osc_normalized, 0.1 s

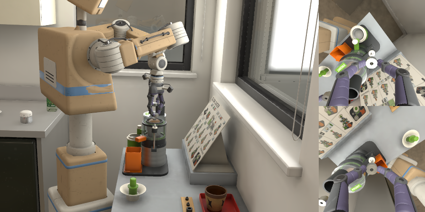R 346 -60 1063, 0 0 -100, -93 -38 0, 23, tips 0 -20 146, 0 19 146. L 440 112 1063, 0 0 -100, 92 38 0, 23, tips 0 19 146, 0 -20 146. Base. Camera -472 -1448 1525, 50 83 -26, 86 -51 4

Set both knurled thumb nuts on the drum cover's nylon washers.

[0.000, 0.000, -0.012, 0.000, 0.000, 0.000, 0.87, 0.000, 0.000, 0.000, 0.000, 0.000, 0.000, 0.005, 0.002, -0.012, 0.000, 0.000, 0.000, 0.87, 0.000, 0.000, 0.000, 0.000, 0.000, 0.000, 0.000, 0.000, 0.000]
